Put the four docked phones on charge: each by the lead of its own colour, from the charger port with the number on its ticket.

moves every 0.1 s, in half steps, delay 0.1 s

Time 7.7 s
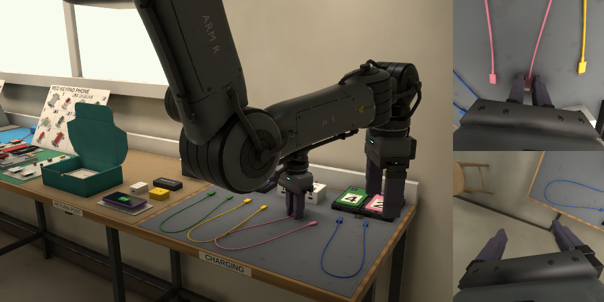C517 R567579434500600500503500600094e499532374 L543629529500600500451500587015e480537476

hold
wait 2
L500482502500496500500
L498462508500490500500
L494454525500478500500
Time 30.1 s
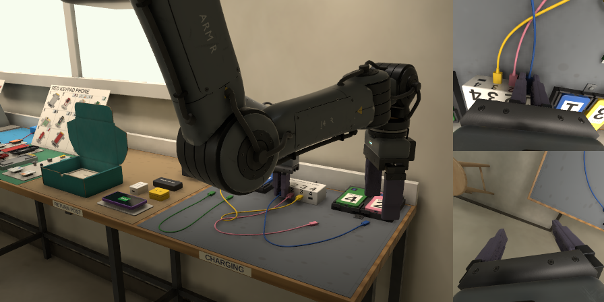C517 R566579432500600500503500600094e499533374 L537626559500600500417500557015e492536490

L512490517505500495500
L500498498500500498500
L499500496500500500500
L499500496
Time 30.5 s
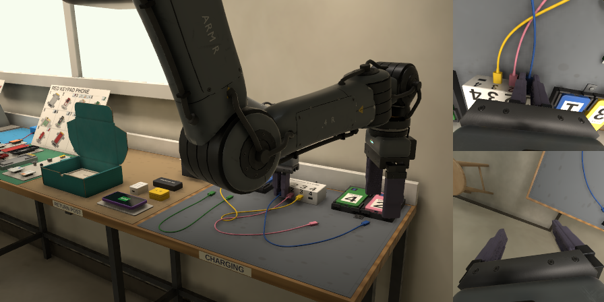C517 R568579434500600500503500600094e499533375 L537626559500600500417500556015e491536488

L499500496
hold
L499500496500500500510
L499500496500500500506
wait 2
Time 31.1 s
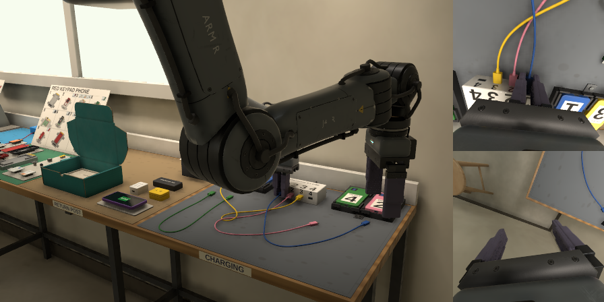C517 R567579434500600500503500600094e499533374 L537626559500600501417500556016e491536488

hold
L499500498
L500496498
L503476495
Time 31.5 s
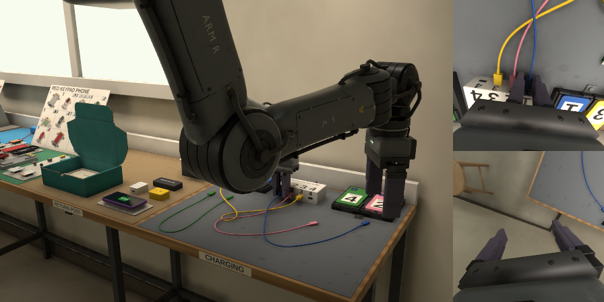C517 R567579434500600500503500600094e499533374 L537625558500600500417500556020e491536488

L514458487498502500500
L542464465498508500500
L568482441500514500507
L580494427500516500500
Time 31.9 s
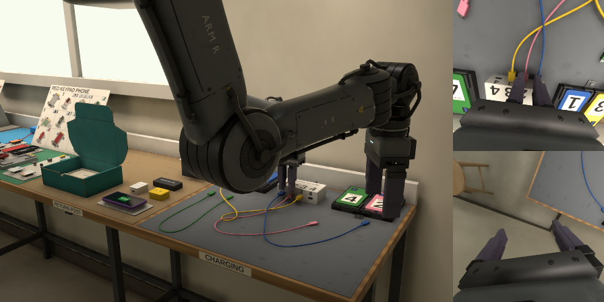C517 R567579434500600500503500600094e499533374 L545618551500600500421500561021e490537484

L580500427500516500500
L579500429500516500500
L580502427500514500500
L582502427500514500500
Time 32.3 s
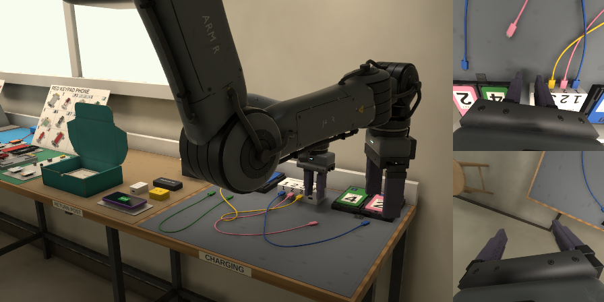C517 R567579434500600500503500600094e499533374 L563619534500600500429500570028e494536483

L582502427500516500500
L579504429498516500500
L575508430498514500500
L561514443500512498500
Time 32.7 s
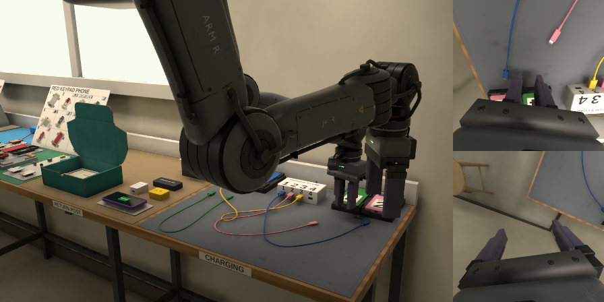C517 R567579434500600500503500600094e499533374 L580620518499600500437500578028e503534483

L544518462500510498500
L521514481
hold
hold
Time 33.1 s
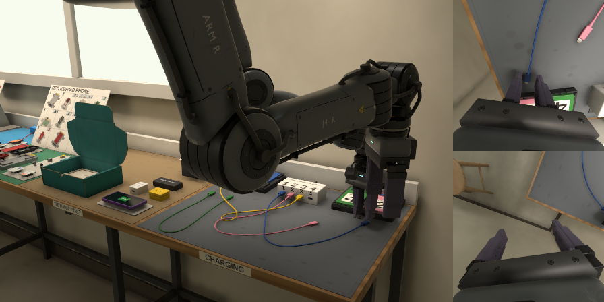C517 R568579434500600500503500600094e499533374 L586622513500600500441500580028e508533482

hold
L500520498500500500494
L499536498
L498534500
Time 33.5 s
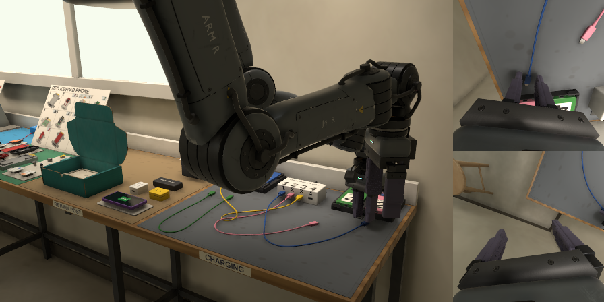C517 R567579434500600500503500600094e499533374 L586625513500600500441500580028e509533482

L500522502
L500510502
L500504500
hold
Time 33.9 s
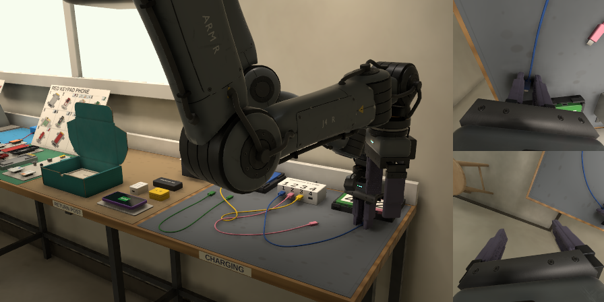C517 R567579434500600500503500600094e499533374 L586629513500600500440500580021e512532483

L500502500500500500478
hold
hold
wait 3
L495476503
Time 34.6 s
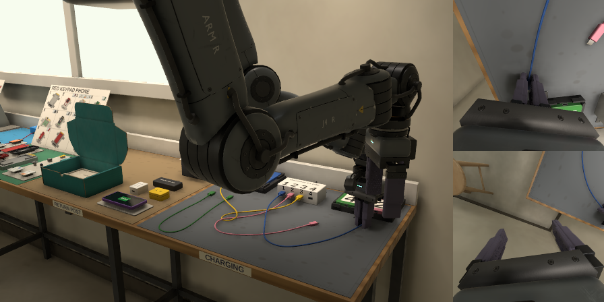C517 R567579434500600500503500600094e499533374 L586629513500600500440500580011e512532483

L487454509500498500500
L461448525500492500500
L436454542500488500500
L417472554500488502500
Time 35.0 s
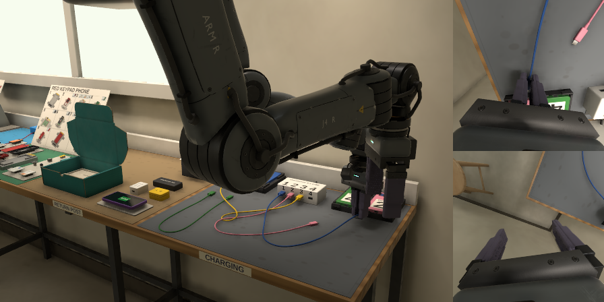C517 R568579434500600500503500600094e499533374 L582621516501600500438500579011e505534482

L411490559500490502500
L410498562500488500500
L410502562500488500500
L411502560500488500500
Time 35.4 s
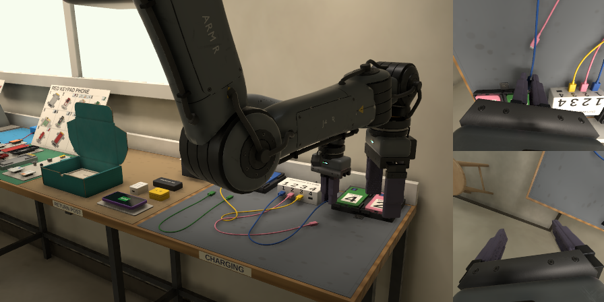C517 R567579434500600500503500600094e499533374 L561618530500600500431500572011e489537480

L411500560500488500500
L411500560500488502500
L411500560500488502500
L411500560502488500500
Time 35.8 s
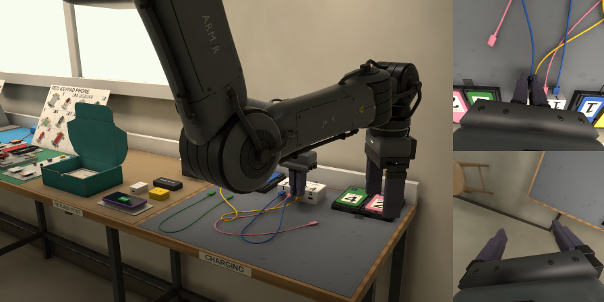C517 R567579434500600500503500600094e499533374 L544618542500600500425500566011e485537478

L411500560502490500500
L411502560500490500500
L413502561500488500500
L419512560
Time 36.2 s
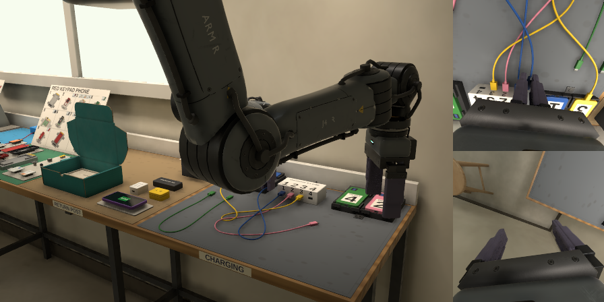C517 R567579434500600500503500600094e499533374 L521618557500600500419500559011e483537480

L432522559500496500500
L467530552
L503530538
L514518520
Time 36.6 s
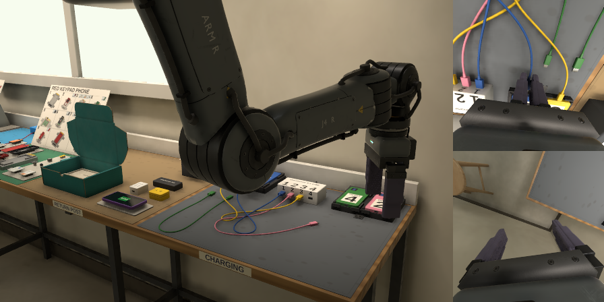C517 R567579434500600500503500600094e499533374 L510623568501600499417501556011e484537487

hold
hold
hold
hold
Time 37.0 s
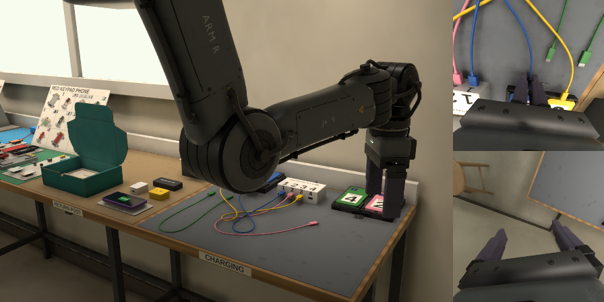C517 R567579434500600500503500600094e499533374 L512625570501600500417500556011e485536490

L507500506
L511498513
L515494522502500500500
L516492527504500499500
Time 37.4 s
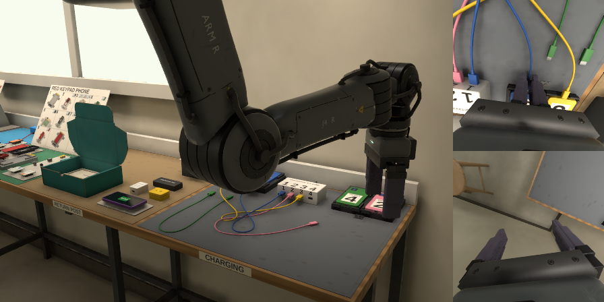C517 R567579434500600500503500600094e499533374 L513625572500600500417500556011e486536492

L522486536509502496500
L528480544512502495500
L525480541
L522482536
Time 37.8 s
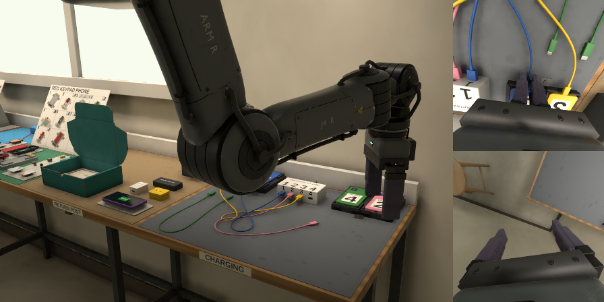C517 R567579432500600500503500600094e499533374 L514625573499600500418499557011e487536495

L512492517507500496500
L500500498500500498500
L498502493
hold
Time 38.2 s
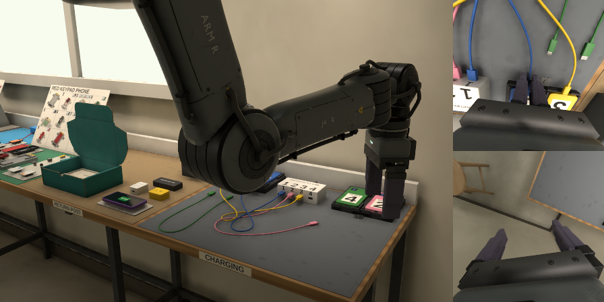C517 R568579434500600500503500600094e499533374 L514624573500600500418500557011e486536493

hold
L499502496
L499502496498500500510
L499502496498500500506
